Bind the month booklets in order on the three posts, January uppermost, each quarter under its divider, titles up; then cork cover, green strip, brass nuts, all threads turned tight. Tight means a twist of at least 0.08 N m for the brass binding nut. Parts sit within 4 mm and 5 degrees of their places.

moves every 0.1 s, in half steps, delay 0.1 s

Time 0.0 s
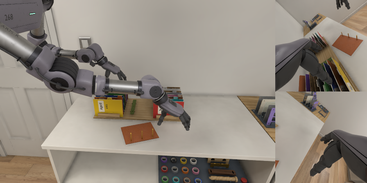C527 R536628411500600500600500491096t515488623i526605624m505606625r484606622l460602603e438557382 L463617493500600500400500508096t515512623i526395624m505394625r484394622l460398603e358563504

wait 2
Lr501511501l500502501
Lr504542494l505524507
Lr505563467l511553495
Lr504552447l512561467
Lr501524456l508540453
Lr500505478l502512464
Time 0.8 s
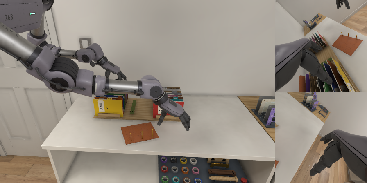C527 R536628411500600500600500491096t515488623i526605624m505606625r484606622l460602603e438557382 L463617493500600500400500508096t515512623i526395624m505394625r489456592l471450599e358563504

Lr500501493l499499484
Lr500500495l500499494
Rt500503501i500497501m500496500r500496500l501497501 L498498487497504503500t500497501i500503501m500504500r500499496
Rt500505501i500495501m500495500r500495500l501497502 L495494471492512506500t500495501i500505501m500505500
Rm500495500 L494492454485520511500m500505500l500500499
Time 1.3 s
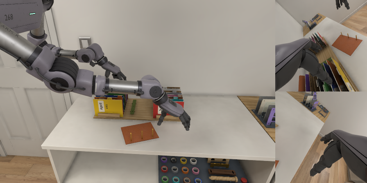C527 R536628411500600500600500491096t515488623i526605625m505606625r484605622l460601604e438557383 L463617492499600499400499510096t515512623i526395625m505394625r489460567l473462560e359563503

Rt500504501i500495500m500495500r500495500 L493492442478528515500t500496501i500505500m500505500
Rt500505500i500495500m500495500r500495500l500499501 L493490434471536520500i500501500m500501500
Rt500505500m500495500r500495500l500498501 L491490432470540521500t500489502i500504501m500504500r500500498l500500499
Rt500504500i500495500m500495500r500495500l501497502 L491490432468542523500t500499500i500501500m500502500r500500499l500500501
Rt500504500i500496500m500495500r500495500l501496502 L493494434467542524500t500497500i500502500l500499500
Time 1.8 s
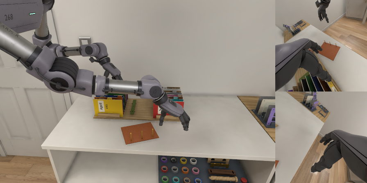C527 R536628411500600500600500491085t515497625i525596626m505597625r485597622l461598605e438557383 L460615476482597481408490538089t515505625i525401626m505401625r489460566l473462559e366566506

Rt500505500i500496500m500495500r500495500 L494494435467542524500t500490501i500506500m500506500r500500499l500500498
Ri500496500m500495500r500495500 L493494437467542524500t500501500i500499500m500501500r500500501l500500499
Rt500504500i500496500m500495500r500495500l501496501 L493496434467542524500t500503499m500499500l500501500
Rt500504500i500496500m500495500r500495500l501496502 L494496432468540523500i500497499
Rt500504500i500496500m500495500r500495500l501498501 L494496435470538521500l500500501
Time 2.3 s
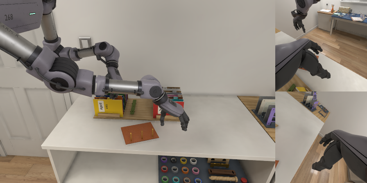C527 R536628411500600500600500491072t515503624i524590626m505590625r485589622l462593608e438557383 L457613457452582467432490573082t515501626i525403626m505404625r489460566l473462559e384573500

Rt500504500i500495500m500495500r500495500l501497501 L493498439472534518500
Rt500504500i500495500m500495500r500495500l501494501 L495498449479526514500
Rt500504500i500495500m500495500r500495500l501493501 L496498461486518512500
Rt499504500i500495500m500495500r500495500l501495500 L498498476493512507500
Rt499504500i500495500m500495500r500495500l501496500
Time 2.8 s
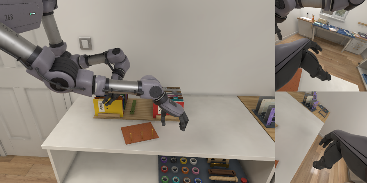C527 R536628411500600500600500491059t516509625i524583626m505582625r486582622l464585610e438557383 L455612442432566467456499590085t515503624i525403625m505403625r489460566l473463560e398577484

Rt500504500i500495500m500495500r500495500l501496500 L500500497
Rt500504500i500495500m500495500r500495500l501496500
Rt500504500i500495500m500495500r500495500l501496500
Rt500504500i500495500m500495500r500495500l501496500
Rt500505500i499495500m500495500r500495500l501496500
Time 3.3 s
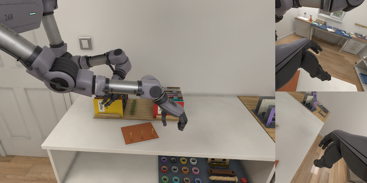C527 R536628411500600500600500491044t515515624i523574626m505574625r487574622l465578609e438557383 L454611441431565468458499591086t515503624i525403625m505403625r489460566l473463560e399578482

R500500497t500505500i499495500m500495500r500495500l501496500
R502502489500504497500t500505500i499494500m500495500r500495500l501496500
R505504474498510493500t500505500i499494500m500495500r500495500l501496500
R508504459497516489500t500505500i499494500m500495500r500495500l501496500
R510502442496522483500t500505500i499494500m500495500r500495500l501495500
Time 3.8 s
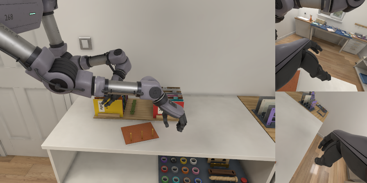C527 R537629407503600499599496486029t515522625i522566626m505566625r488566622l467572609e437558381 L454611441431565468458499591086t515503624i525403625m505403625r489460566l473463560e399578482

R510502427495526479500t500505500i499494500m500495500r500495500l501495500
R509500413495528473500t500505500i499494500m500495500r500495500l501495500
R509492405494530468500t500505500i500495500m500495500r500495500l501495500
R504482392494530462500t500506500m500496500l501495500
R499470385492528455500t500506500l501494500
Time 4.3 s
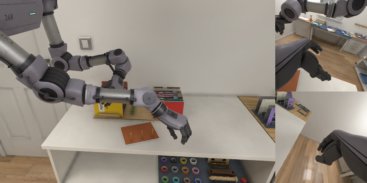C527 R541628384527596492588472462014t515529625i521557626m505558625r488558622l468564610e427566376 L455611441431565468458499591086t515503624i525403625m505403625r489460566l473463560e399578482

R495458387492522449500t500506500r500499500l501494500
R493442396493514445500l501496500
R488428407492502444500t500505498i500497498m500498499
R481418426492488444500t500502500i500500499m500499500
R474414449492476449500i500501500
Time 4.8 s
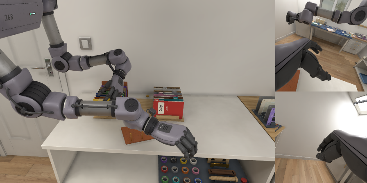C527 R541614358563575482563437455005t515536624i521556625m505556625r488557622l470558610e415573370 L455611441431565468458499591086t515503624i525403625m505403625r489460566l473463560e399578482

R465418473493464458500i500502501m500501500
R456430495492454471500e435514470
R445448509491448486500e436512469
R436468517493448502500
R427486517494452516500
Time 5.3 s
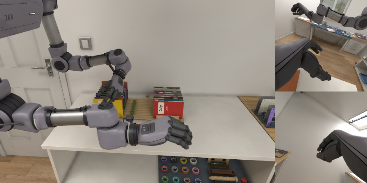C527 R529593354585551511552416483004t515537625i521557625m505556625r488557622l470558610e394578360 L455611441431565468458499591086t515503624i525403625m505403625r489460566l473463560e399578482

R422502508493462529500
R421512498493470537500
R420518486493480540500
R425520478493492540500
R429518470493500540500
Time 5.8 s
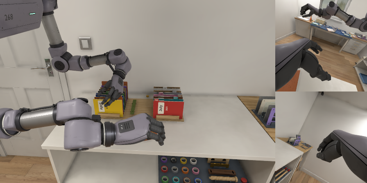C527 R509596354563572528574433504004t515537625i521557625m505557625r488557622l470558610e381578353 L454611441431565468458499591086t515503624i525403625m505403625r489460566l473463560e399578482

R435512467493506537500
R443506467493508531500
R455504472495510526500
R465502476495510520500
R475500483496508513500
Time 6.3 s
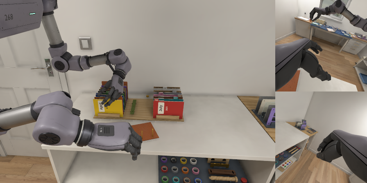C527 R490599345537591520592462502004t515537625i521557625m505557625r488557622l470558610e371576347 L454611441431565468458499591086t515503624i525403625m505403625r489460566l473463560e399578482

R485500489498506509500
hold
hold
hold
hold
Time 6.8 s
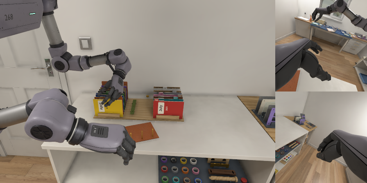C527 R487599343533593517594467500004t515537625i521557625m505557625r488557622l470558610e370576347 L454611441431565468458499591086t515503624i525403625m505403625r489460566l473463560e399578482

B501499501
B503496506
L500500500 B506491513
B510486521
B514481529
B517477535
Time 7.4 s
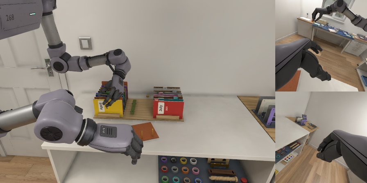C527 R494599343532593519594467504004t515537625i521557625m505557625r488557622l470558610e375576343 L456612440432565465454499589086t515503624i525403625m505403625r489460566l473463560e399578479

B521472543
B524468549
B527464555
B530461560
B532458565
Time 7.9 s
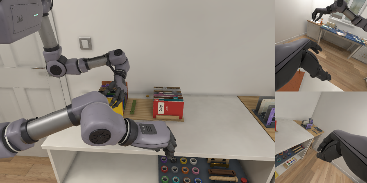C527 R520600348527593525591467523004t515537625i521557625m505557625r488557622l470558610e405576323 L463611435441565452436499577086t515503624i525403625m505403625r489460566l473463560e399578461

B535455570
B538452574
L503500500499500499500 B539451576
B540450580
L500500500 B541449581
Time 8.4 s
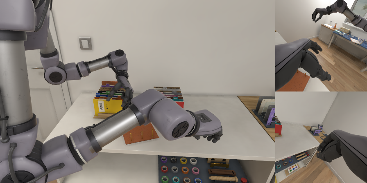C527 R550600362520593531583467546004t515537625i521557625m505557625r488557622l470558610e441576310 L474612432456565438419500559086t515503624i525403625m505403625r489460566l473463560e404577443

B542448581
B543446584
B543446585
B541449581
B541449581
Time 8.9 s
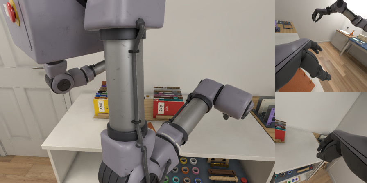C527 R582599388509593536564467569004t515537625i521557625m505557625r488557622l470558610e494576305 L488611431477565427405500531086t515503624i525403625m505403625r489460566l473463560e417577421

R500498500 B541449580
B539451576
B537453573
B535456569
B532459564
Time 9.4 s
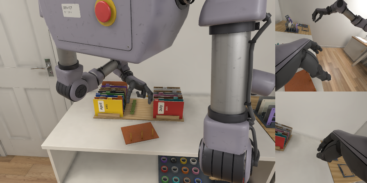C527 R603599420499593537542467585004t515537625i521557625m505557625r488557622l470558610e543576316 L500611434499565424400500502086t515503624i525403625m505403625r489460566l473463560e436577404

B530461560
B526466553
B524469549
B520473541
B516477533
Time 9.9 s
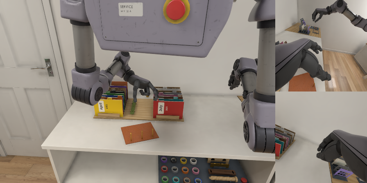C527 R611599447491593536523467592004t515537625i521557625m505557625r488557622l470558610e576576333 L508611439515565425402500481086t515503624i525403625m505403625r489460566l473463560e452577396

B513482527
B509487521
B506492513
B502496505
hold
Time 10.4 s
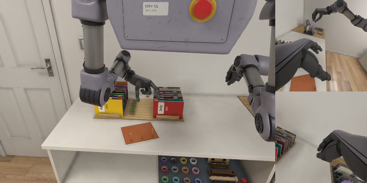C527 R613599458488593535516467593004t515537625i521557625m505557625r488557622l470558610e590576342 L510611441521565427404500473086t515503624i525403625m505403625r489460566l473463560e460577393

hold
hold
hold
hold
R500504500 L500504500
R500516500e500516500 L500516500e500516500
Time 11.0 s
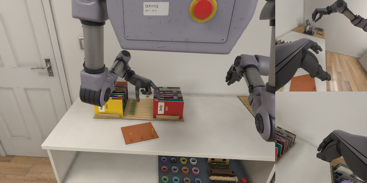C527 R613599457488593535516467593004t515537625i521557625m505557625r488557622l470558610e590576342 L510612441521565427404500473086t515503624i525403625m505403625r489460566l473463560e460577393

R500532500e500534500 L500532500e500534500
R500546500e500544500 L500544500e500544500
R500550500e499542499 L500550500e503542500
R500550500e499540499 L500550500e503542500
R500544500e499542499 L500544500e500542500
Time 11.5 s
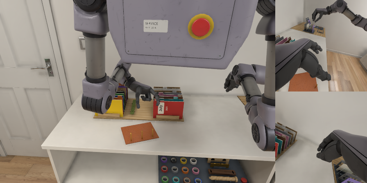C527 R613610457488593535516467593004t515537625i521557625m505557625r488557622l470558610e589584342 L510622441521565427404500473086t515503624i525403625m505403625r489460566l473463560e460586393

R500536500e500542500 L500538500e500542500
R500528500e503542500 L500530500e497542500
R500514500e503528500 Le496528499
hold
hold
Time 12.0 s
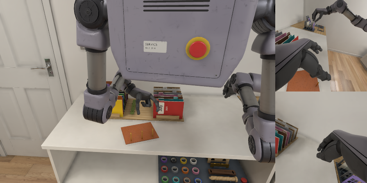C527 R613617457488593535516467593004t515537625i521557625m505557625r488557622l470558610e590594342 L510630441521565427404500473086t515503624i525403625m505403625r489460566l473463560e460596393

R500502500
L500502500
L500504500
R500500494 L501514499
R501500487 L501526496
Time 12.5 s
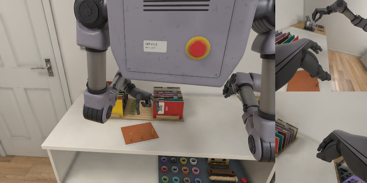C527 R613618457488593535516467593004t515537625i521557625m505557625r488557622l470558610e590594342 L510630441521565427404500473086t515503624i525403625m505403625r489460566l473463560e460596393

R501502484 L501546493
R501504487 L501564493
R501504493 L501564493
L500556494500502500500
L498542496
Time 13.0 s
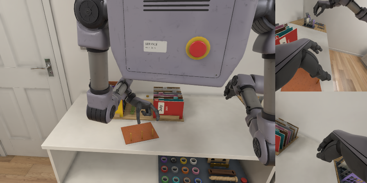C527 R613618454488593535516467593004t515537625i521557625m505557625r488557622l470558610e591593339 L511644439521564426404500473086t515503624i525403625m505403625r489460566l473463560e463596393

R500500500 L500530497
L501516499
hold
hold
hold
R483510498499500504500 L500504500
